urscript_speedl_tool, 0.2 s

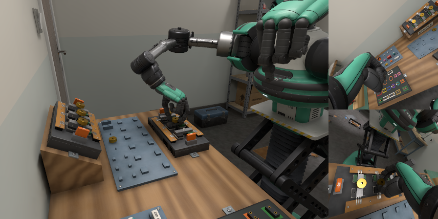R 37 315 697, 1 100 0, 99 -1 -15, 19, tips 15 30 123, 24 64 125, 6 64 125, -10 40 63, -21 39 56. L 181 82 356, 0 100 0, 93 0 38, 0, tips 21 -44 81, 17 -48 125, 6 -43 74, -10 -40 66, -22 -38 60. Base. Camera 387, 0 38 93, 100 0 0

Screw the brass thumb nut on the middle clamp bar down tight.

speedl(in_tool([0.001, -0.003, -0.003, 0.03, -0.04, 2.22]), a=5) # right
rq_move(245) # right
set_thumb([0.000, 0.015, -0.006]) # right
set_index([0.000, -0.010, -0.005]) # right
set_middle([0.000, -0.011, -0.002]) # right
set_ring([0.000, 0.000, -0.006]) # right
set_little([-0.003, -0.002, -0.006]) # right
speedl(in_tool([0.000, 0.000, 0.000, 0.00, 0.00, 0.00]), a=5) # left
rq_move(255) # left
set_thumb([0.000, 0.000, 0.000]) # left
set_index([0.000, 0.000, 0.000]) # left
set_middle([0.000, 0.000, 0.000]) # left
set_ring([0.000, 0.000, 0.000]) # left
set_little([0.000, 0.000, 0.000]) # left
set_base([0.000, 0.000, 0.00])
